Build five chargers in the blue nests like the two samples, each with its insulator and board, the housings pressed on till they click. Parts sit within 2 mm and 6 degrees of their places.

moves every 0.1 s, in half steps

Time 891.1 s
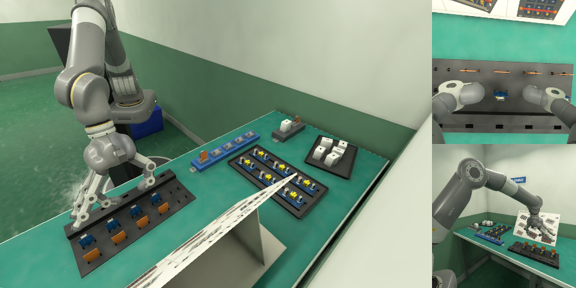C538 R436611327522594472426497433046t500464658i530625657m500534661r470625657e397516437

R416502408496500498500
R421514414
R432534424
R449552443496500498500
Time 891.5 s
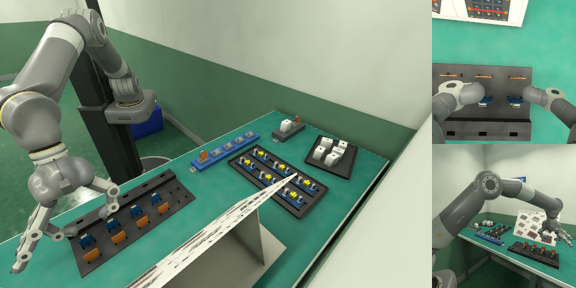C538 R419615308523593472426497433046t500464658i530625657m500534661r470625657e391527422

R471566467
R488562489
R500550497
R501532502
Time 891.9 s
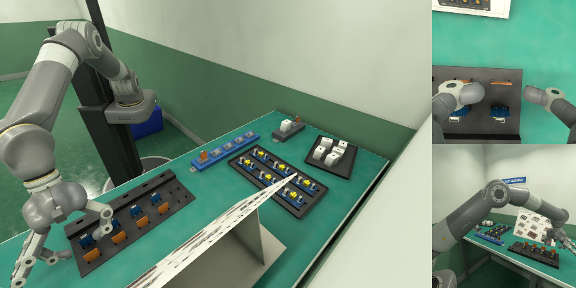C538 R415628303523593470426497433046t500464658i530625657m500534661r470625657e389533417

hold
R501502502
hold
hold
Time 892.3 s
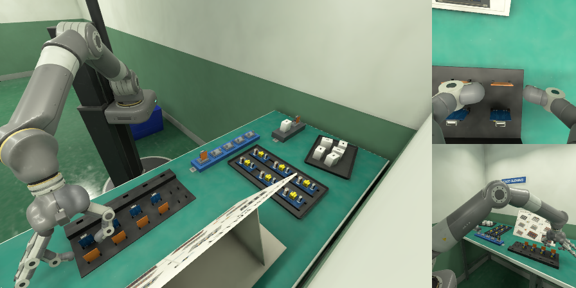C538 R415630303523592470426497433046t500464658i530625657m500534661r470625657e389533417

R502508499t500504500m500496499
R503516498
R503518498m500495500
R502514499t500506500m500495500
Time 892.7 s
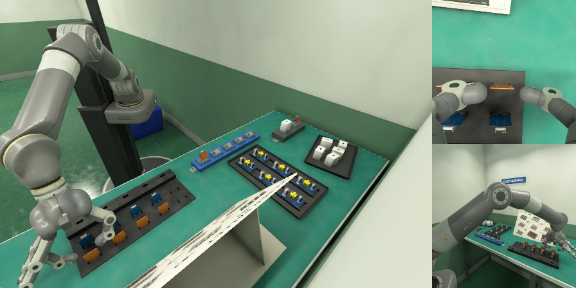C538 R415633302523593470426497433039t500467658i530625657m500529660r470625657e390534416

R500508500m500495500
R498504501t500505500m500495500
Rm500495500
Rt500503500m500495500
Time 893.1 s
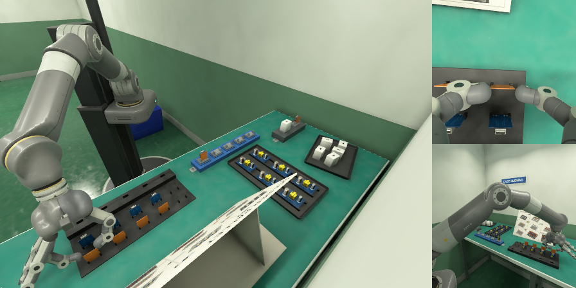C538 R415634303523592470426497433028t500472658i530625657m500523660r470625657e390535415

Rt500503500m500495500
Rt500504500m500495500
Rt500499500m500499500
Rt500501498i500499501m500497498r500497502
R500496500t500502498i500494505m500495497r500493506
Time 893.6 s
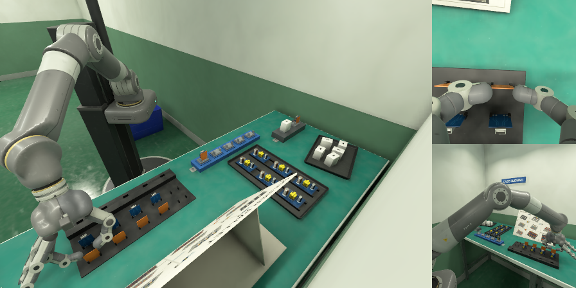C538 R415634303523592470426497433024t500473658i530624657m500521660r470624658e390535415

R500474500i500491507r500493506
R501446502t500504499i500492507m500494498r500492506e492484512
R505422506i500492506r500492506e495476519
R510414515t500504498i500492506r500492506
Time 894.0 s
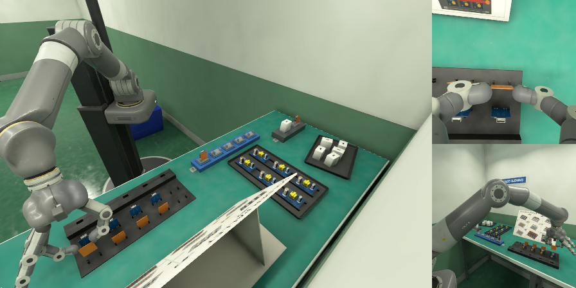C538 R416623303523592470426497433024t500473658i530615665m500521660r470614665e389531418

R535426544r500492505
R557448572498500501500i500495503r500492505
R572474591
R577492597498502501500i500497502r500494504
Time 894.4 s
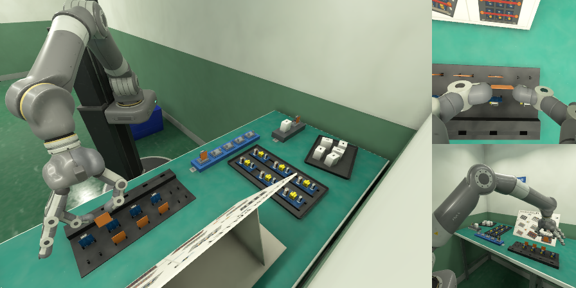C538 R427611317523592468426495433024t500473658i530608670m500521661r470606671e393519432

R577500597i500496502m500494497r500495503
R577500600
R577500600500500503500
R577500597i500497501
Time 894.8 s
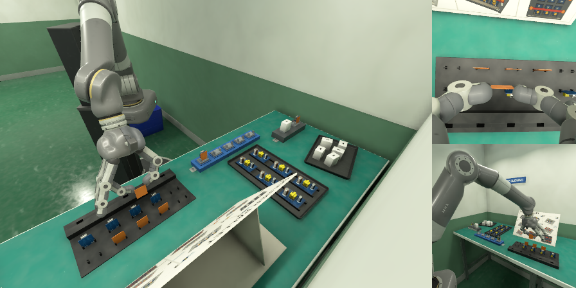C538 R444611339522592467425494434024t500473658i530603672m500521661r470601674e399509448

R579500598498502501500i500496502
R577500597498502501500
R579500598498502501500
R579500598498500501500
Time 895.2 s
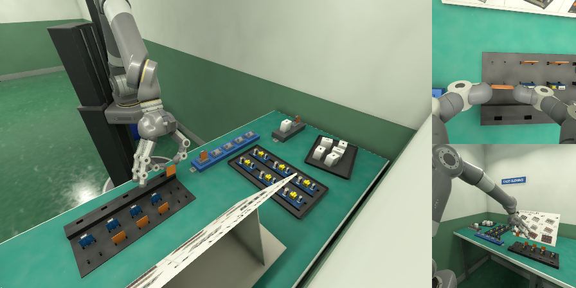C538 R462611361521591465424492435024t500473658i530600674m500521661r470601674e402504462

R577500597498500501500e508488542
R577500597500502503500e509492537
R577500597500502503500
R579502598498500501500
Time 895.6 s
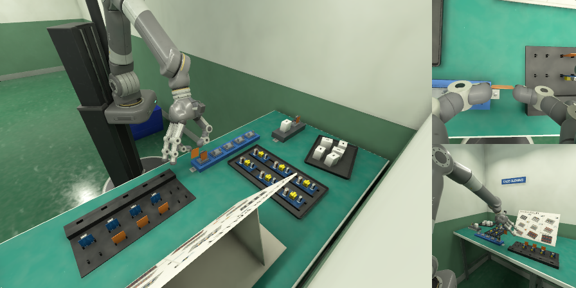C538 R479611383519591463424490436024t500473658i530600674m500521661r470601674e405502471

R574502592498500501500
R566508586
R555522569500500500500
R541534552
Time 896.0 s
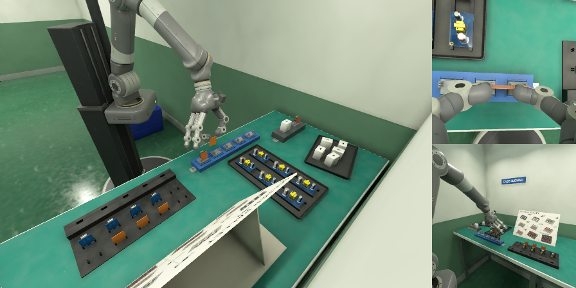C538 R494614402519591462423489437024t500473658i530600674m500521661r470601674e410503477

R522540528500500500500
R509536511
R501522502
hold
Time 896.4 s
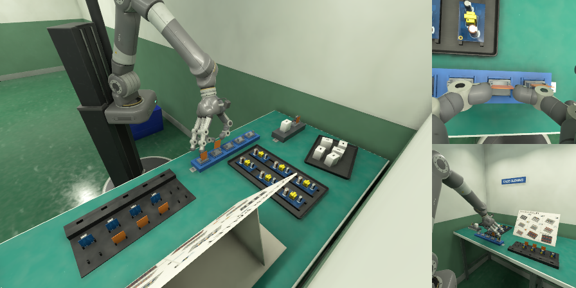C538 R497621406518591462423489437024t500473658i530600674m500521661r470601674e415504477

hold
hold
R500504500499500498500
R500508500498500497500
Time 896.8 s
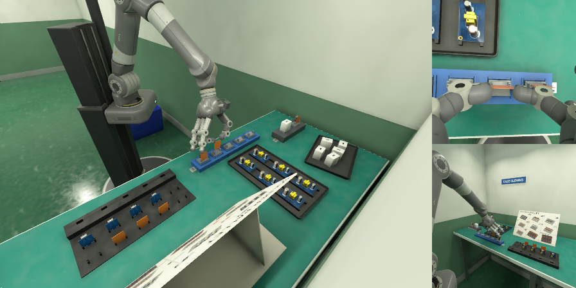C538 R497622405519590461423489437024t500473658i530600674m500521661r470601674e414504477

R498510501
R498508501
R500506500
R502504499
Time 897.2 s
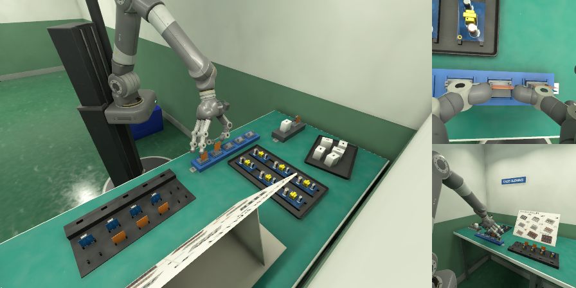C538 R497623406520590461423489437024t500473658i530600674m500521661r470601674e415505477

R501504502
R501504502
hold
R500502500
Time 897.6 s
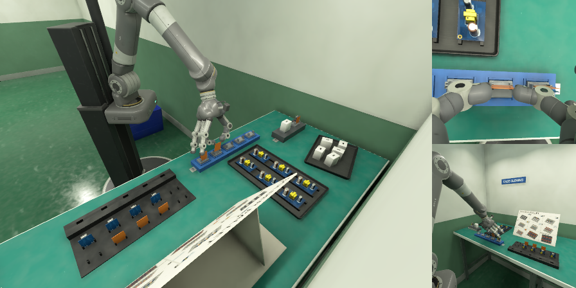C538 R497624406520590461423489437024t500473658i530600674m500521661r470601674e416505477

R500502500
hold
hold
R496508498503500495500
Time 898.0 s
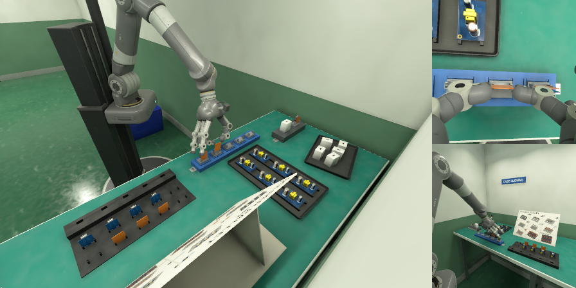C538 R497624406520590461423490437024t500473658i530600674m500521661r470601674e416505477

R495514497508500491500
R496512495507500492500
R498508497503500495500
R497506500
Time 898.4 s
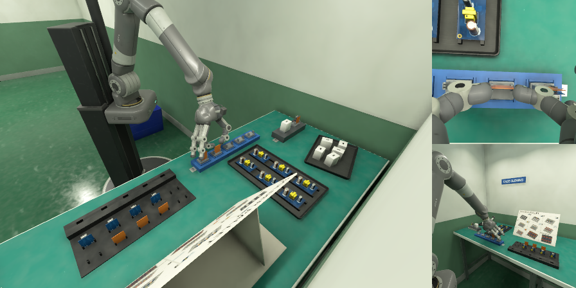C538 R496627405525590465423496437024t500473658i530600674m500521661r470601674e415505474

hold
R500500500
Rt500503499m500493496r500499500
Rt500502499m500495497
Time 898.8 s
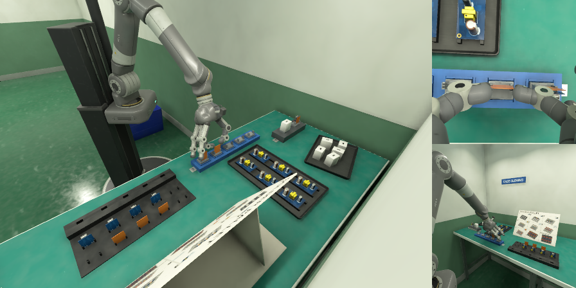C538 R496627405525590465423497437024t500473658i530600674m500521660r470600674e414505474

Rt500501500m500498499r500501500
R500498500t500499500m500501500r500501500
Rt500498500m500503500
Rt500496500m500504501
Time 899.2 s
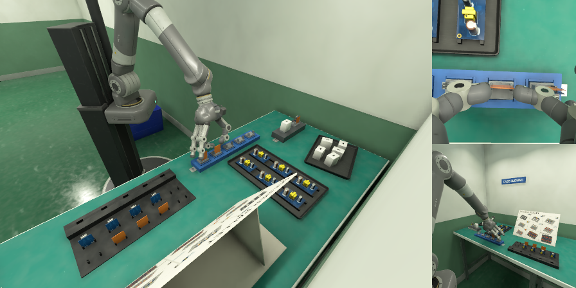C538 R496627405525590465423497437027t500472658i530600674m500522660r470601674e414505474

Rt500498500i500509495m500505500r500509495
Rt500500499i500516490r500514491
R500496500t500499500i500516490m500504500r500518488
R500472500t500493501i500515489m500509500r500514489
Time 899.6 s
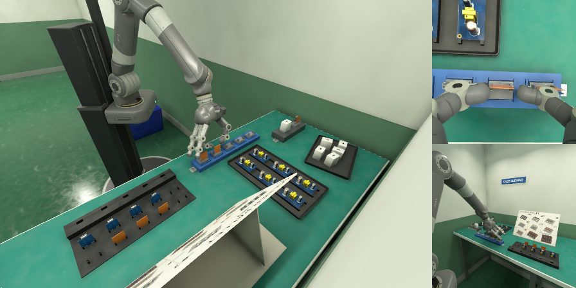C538 R496626405525590465423496437033t500470658i530615665m500527660r470616664e414505474

R498448497t500493501i500511492r500510492
R483434482t500495500r500506495
R466436463503498500500i500504497
R441458439504498502500r500501499
